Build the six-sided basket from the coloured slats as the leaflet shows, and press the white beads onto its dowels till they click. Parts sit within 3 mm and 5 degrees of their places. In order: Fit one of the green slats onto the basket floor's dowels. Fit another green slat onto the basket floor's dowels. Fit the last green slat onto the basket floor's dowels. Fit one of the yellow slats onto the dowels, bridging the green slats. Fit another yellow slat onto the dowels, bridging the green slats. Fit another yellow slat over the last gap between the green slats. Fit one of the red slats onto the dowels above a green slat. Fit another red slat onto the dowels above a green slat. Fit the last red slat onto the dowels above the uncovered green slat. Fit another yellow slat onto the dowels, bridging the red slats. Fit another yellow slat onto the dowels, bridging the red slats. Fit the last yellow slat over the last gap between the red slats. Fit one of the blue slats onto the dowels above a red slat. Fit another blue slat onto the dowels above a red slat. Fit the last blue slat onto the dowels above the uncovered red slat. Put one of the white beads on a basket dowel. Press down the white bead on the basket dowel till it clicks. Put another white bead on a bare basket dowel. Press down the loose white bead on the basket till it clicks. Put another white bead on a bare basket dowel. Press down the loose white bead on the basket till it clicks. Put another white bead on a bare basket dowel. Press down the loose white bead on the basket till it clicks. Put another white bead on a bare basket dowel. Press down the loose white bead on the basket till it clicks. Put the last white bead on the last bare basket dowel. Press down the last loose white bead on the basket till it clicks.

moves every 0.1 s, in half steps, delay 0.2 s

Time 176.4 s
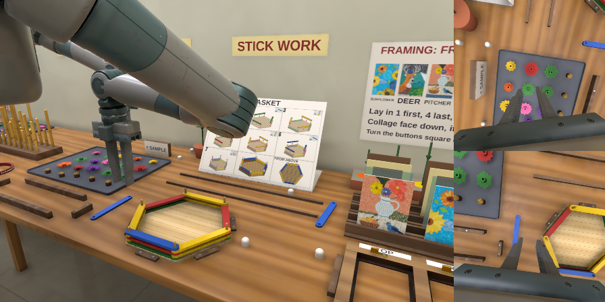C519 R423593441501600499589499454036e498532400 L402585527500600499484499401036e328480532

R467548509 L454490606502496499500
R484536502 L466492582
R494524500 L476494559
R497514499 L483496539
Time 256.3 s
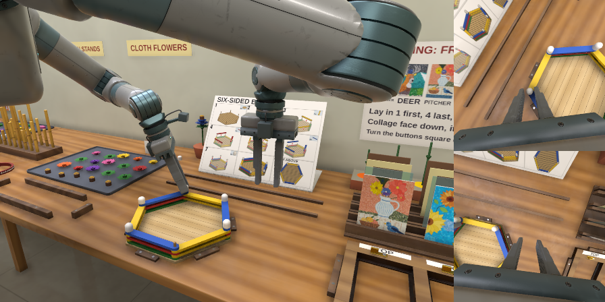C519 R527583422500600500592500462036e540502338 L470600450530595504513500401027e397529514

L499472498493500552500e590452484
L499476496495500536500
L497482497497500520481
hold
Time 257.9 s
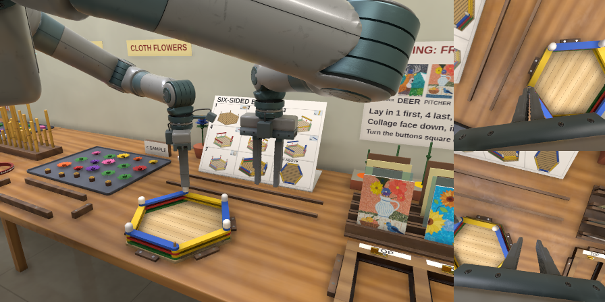C519 R527583421500600500592500462036e540503339 L470597450500600500512500401005e412522511

hold
L496504501
L494484502500500500531
L494466511
L491454525
L484458562
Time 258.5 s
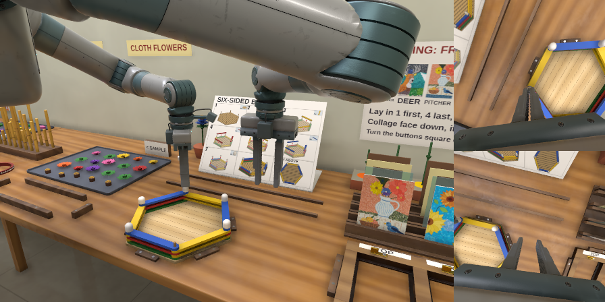C519 R527583422500600500592500462036e540503339 L470596451499600500512500401032e412522512

L476476602
L468492637
L466498660e400454563
L464498671e399450559
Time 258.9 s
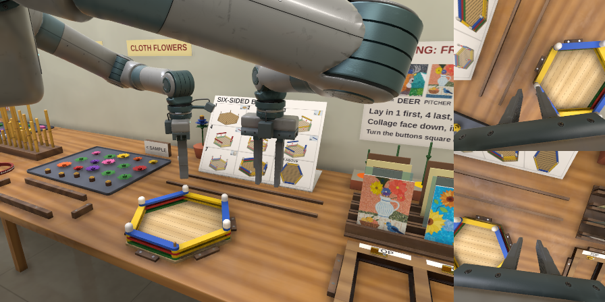C519 R527583421500600500592500462036e540502338 L467591464500600500512500401036e403516520

L463498674
L463498674
L463496674
L463496674
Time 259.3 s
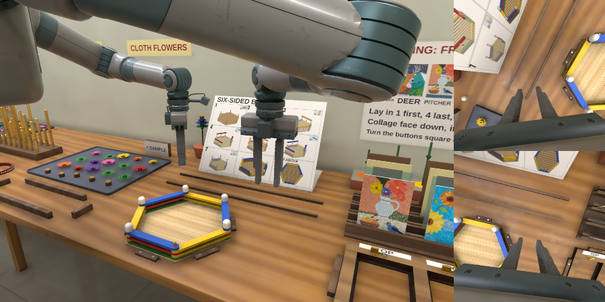C519 R527583422500600500592500462036e540502338 L462591489500600499512500401036e386508529

L462498672
L465498667e448470516
L467498657e462472513
L470498637
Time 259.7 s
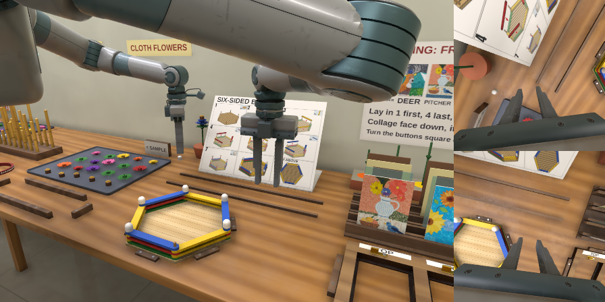C519 R527583422500600500592500462036e540502338 L457591517500600499512499401036e374503533

L475502611502500499471
L484522573
L491544538
L496554512
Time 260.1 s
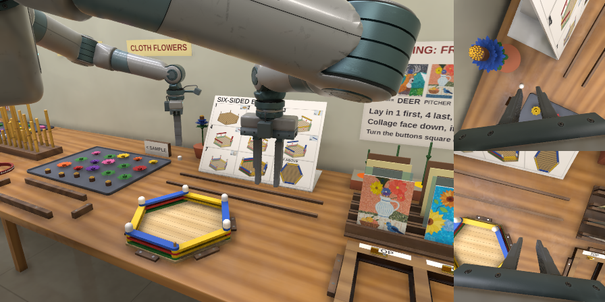C519 R527583422500600500592500462036e540502338 L452591540500600499512499401005e370500534

L499548503502500499532
L499536498
L499524498
hold
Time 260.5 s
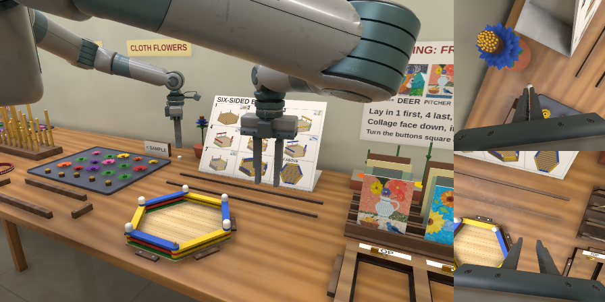C519 R527583422500600500592500462036e540502338 L452600542500600500512500401004e371504532

hold
hold
hold
hold
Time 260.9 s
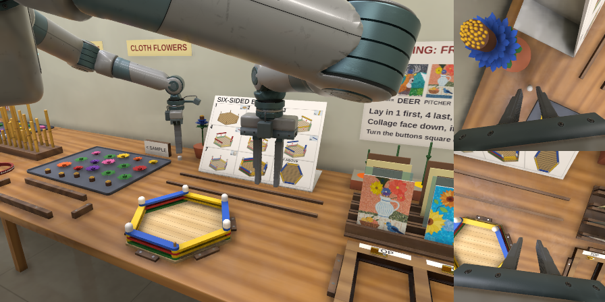C519 R527583422500600500592500462036e540502338 L452602542500600500512500401036e372505532

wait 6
L500514496500500500491
L500530496
L500544496
L499544498
L499532498
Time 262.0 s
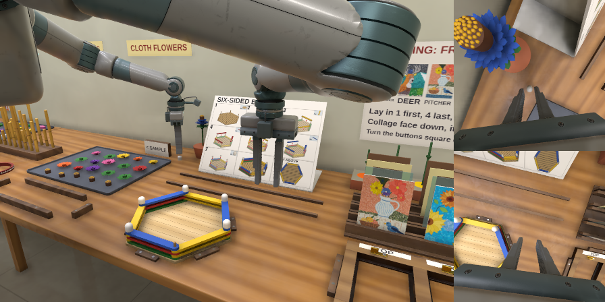C519 R527583422500600500592500462036e540502338 L452605542500600500512500401027e373507531

L499518498
hold
hold
hold
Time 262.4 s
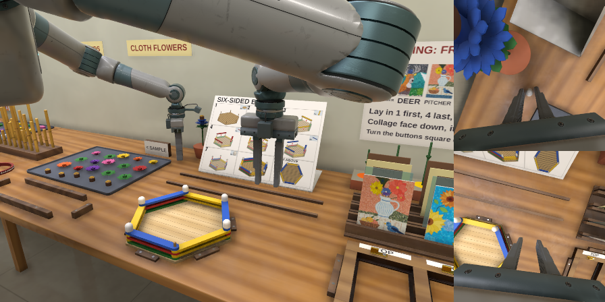C519 R527583422500600500592500462036e540502338 L452610542500600500512500401027e374510530

L499498498500498500473
hold
hold
hold
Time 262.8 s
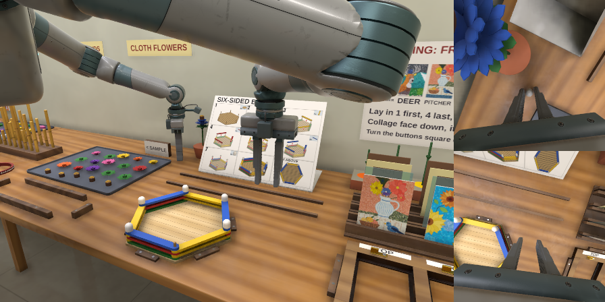C519 R527583422500600500592500462036e540502338 L452610542500600500513500401017e374510530

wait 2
L499474496e502484506
L500448494
L503416475
L505402447
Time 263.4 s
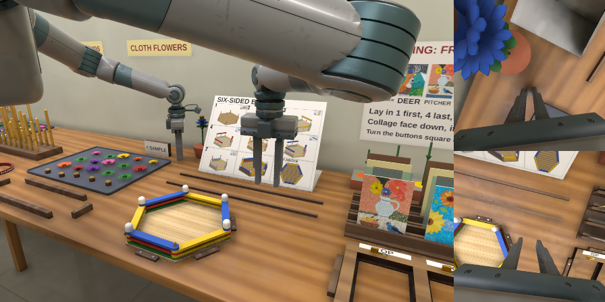C519 R527583422500600500592500462036e540502338 L452609541500600500513500401017e373508531

L514410404
L517430369
L523458340e537502496
L524478327
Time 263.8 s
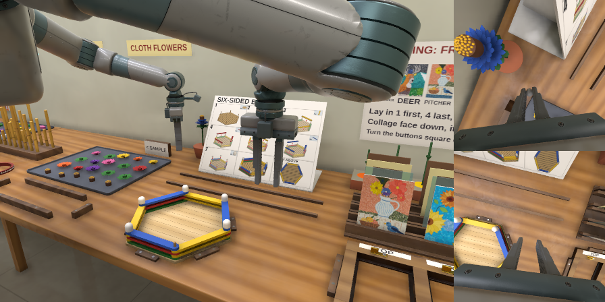C519 R527583422500600500592500462036e540502338 L453594532501600500513500401017e371503533

L525492323
L526496320
L526498320
L524498321e596542460
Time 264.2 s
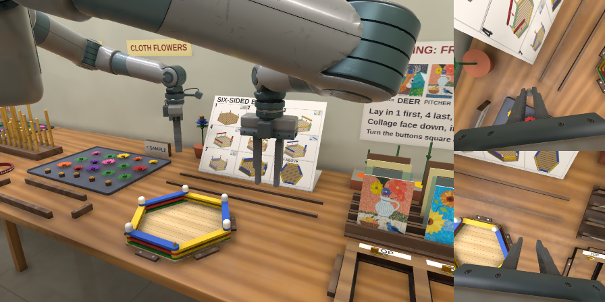C519 R527583422500600500592500462036e540503338 L458591505500600500513500401017e380506531

L524498321e604542453
L524498321500502500500
L525500323
L525500323
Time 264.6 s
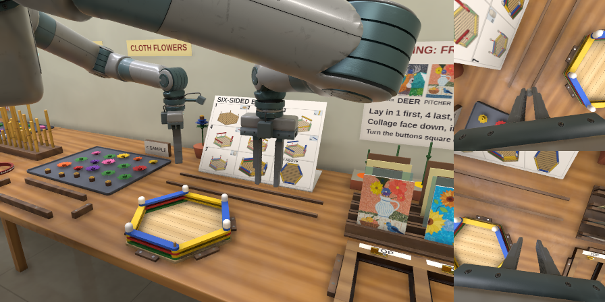C519 R527583422500600500592500462036e540502338 L462591473500600500513500401017e396513524

L525498323
L525498323
L525498323e614542391
L525498323e610538381
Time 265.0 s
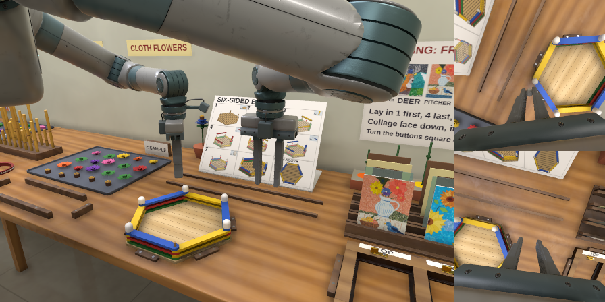C519 R527583422500600500592500462036e540502338 L466591447500600501512501401017e415522510

L524498321e605534373
L523498323
L523500330
L521502341
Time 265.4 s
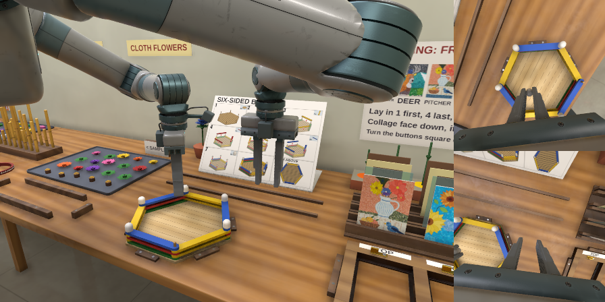C519 R527583421500600500592500462036e540502338 L471591419500600501512501401017e432528489

L517506364
L514508389
L509512419
L507516446
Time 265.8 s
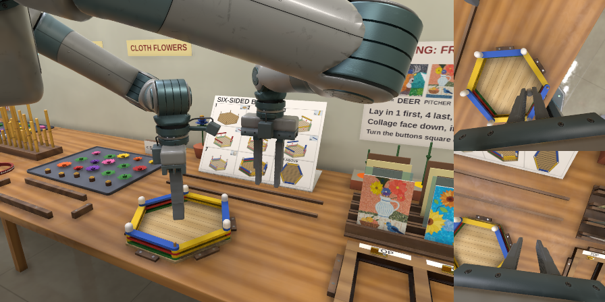C519 R527583421500600500592500462036e540502339 L475592391499600501513501401017e442532469

L501516470
L500514485
L498508494
hold
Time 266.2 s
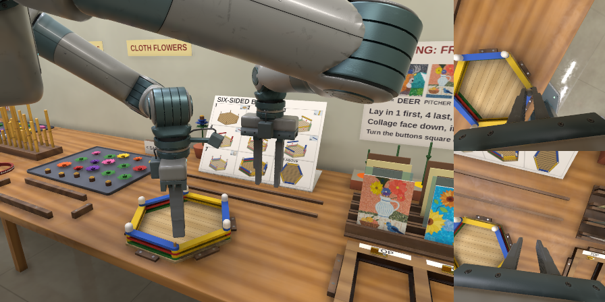C519 R527583421500600500592500462036e540502339 L476595384500600500512500401017e444534462

hold
hold
hold
hold
hold
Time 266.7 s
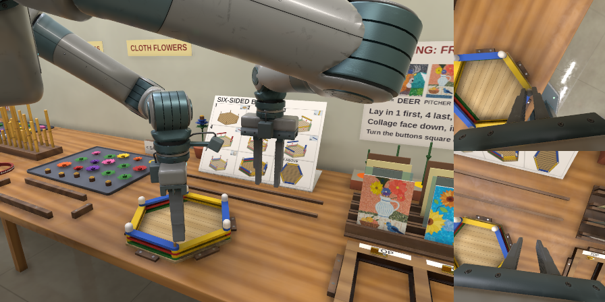C519 R527583421500600500592500462036e540502339 L476595384500600500512500401017e444534462

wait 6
L497500503
hold
hold
hold
hold
L496498500
L491502499
L487504501
L486506501
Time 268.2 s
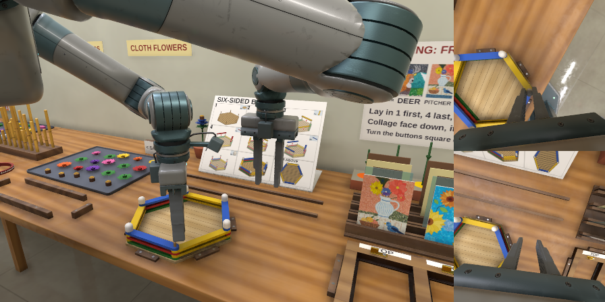C519 R527583421500600500592500462036e540502339 L475596384500600500512500401017e443534462

L486506501
L487506501
L491508499
L494510500
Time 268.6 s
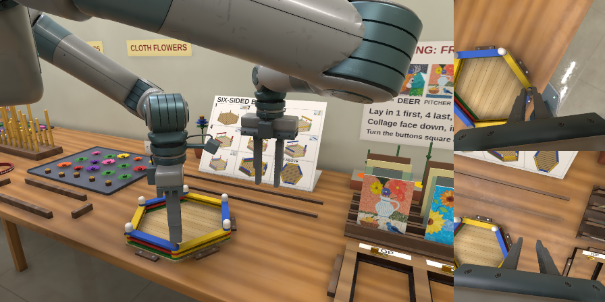C519 R527583421500600500592500462036e540502339 L473597385500600500512500401017e442535463

L496512500e499500503
L498514501
L498514501
L498514501
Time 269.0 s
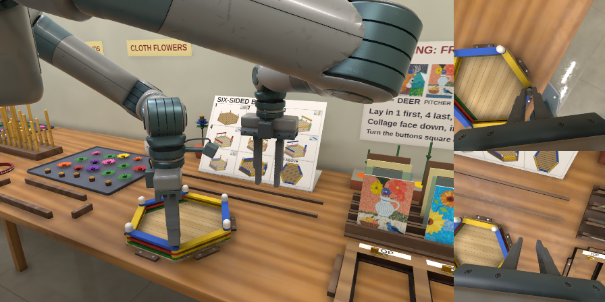C519 R527583421500600500592500462036e540502339 L473599384500600500512500401017e442536463

L496508501
hold
hold
L496502501500500500510
L496502501500500500509
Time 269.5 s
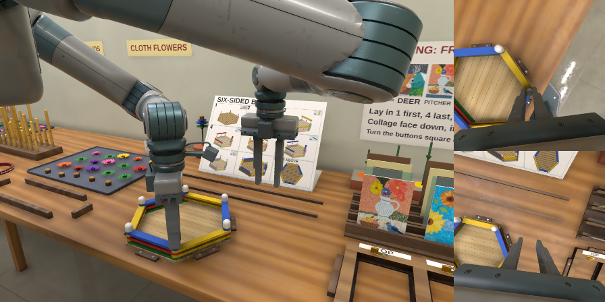C519 R527583421500600500592500462036e540502339 L473600384500600500512500401017e442536463

hold
L498498501
L498486501
L498468501
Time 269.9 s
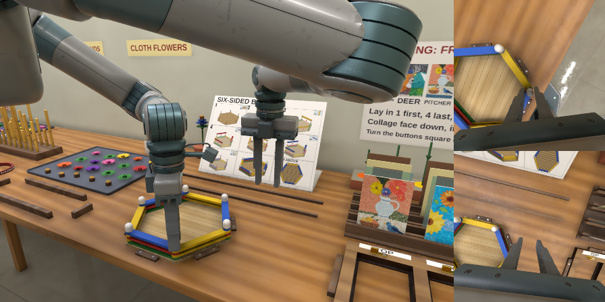C519 R527583421500600500592500462036e540502339 L473601385500600500512500401026e441537463

L497460499
L497466499
L497480499
hold
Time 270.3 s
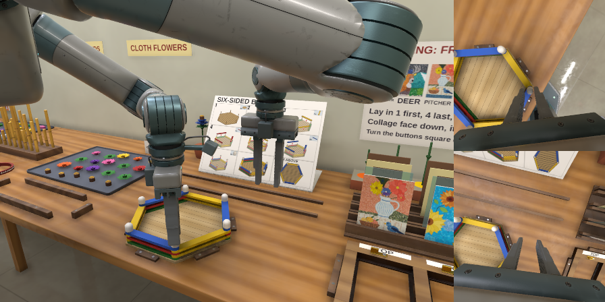C519 R527583421500600500592500462036e540502339 L473596385500600500513500401026e443535463

hold
hold
L498498501500500500482
hold
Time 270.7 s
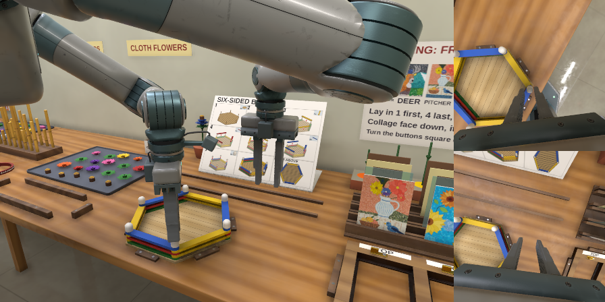C519 R527583421500600500592500462036e540502339 L473595385500600500512500401024e443535463

hold
hold
L496502500
L496510500
L496520500
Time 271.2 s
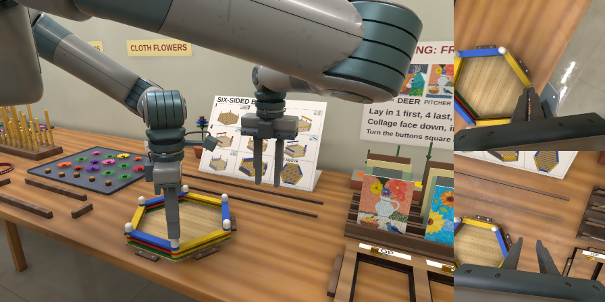C519 R527583421500600500592500462036e540502339 L473595385500600500512500401006e443535463

L498530501
L498528501
L498528501
L499526503
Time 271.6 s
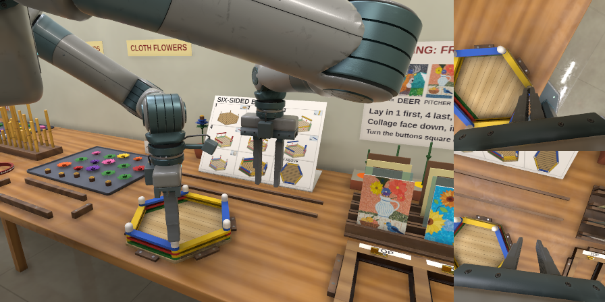C519 R527583421500600500592500462036e540502339 L473597384500600500512500401005e442535463

hold
hold
hold
hold
L497502503
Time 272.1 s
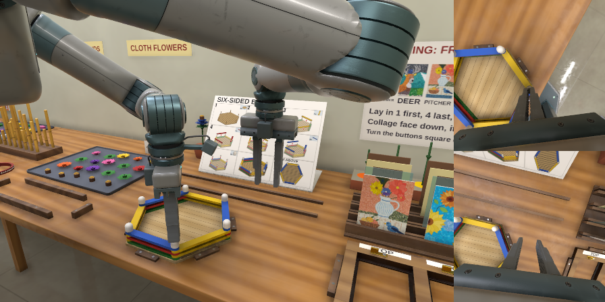C519 R527583421500600500592500462036e540503339 L473597384500600500512500401005e442535463

L497478508500498500540
L486448529500498500540e506476532
L474420553500500500540e512444564
L457406588502500499534e507424598
L447410607e498408619
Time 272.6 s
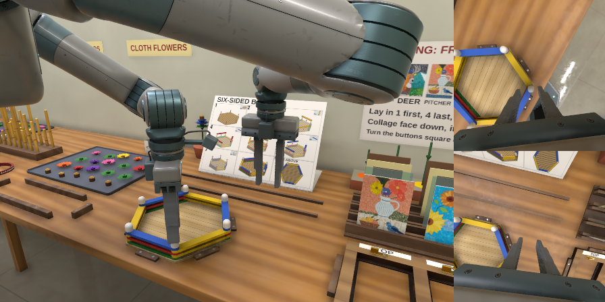C519 R527583421500600500592500462036e540503339 L471589389500600500513500401074e443533467

L448422609e490406618
L454436596e483420604
L464452572
L473464551
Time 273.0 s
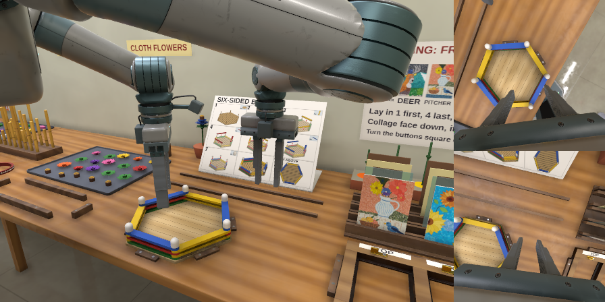C519 R527583422500600500592500462036e540502339 L464578404501600500513500401080e442519485

L481476533
L487486522
L492492512
hold
